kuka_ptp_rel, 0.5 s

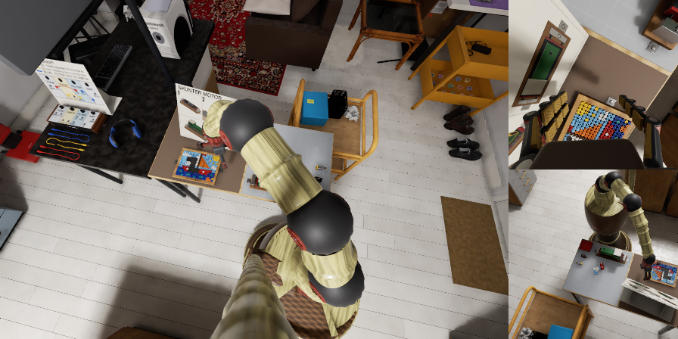R joints -58 38 35 74 0 33 110, 362 538 66, 0 0 -100, -78 -62 0, 105. Torso joints 339. Base. Camera 28 221 1003, 33 13 -93, 38 -92 0

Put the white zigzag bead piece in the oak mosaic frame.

PTP_REL {A1 9.14, A2 -7.82, A3 4.40, A4 9.53, A5 -0.17, A6 -6.35, A7 -42.12}
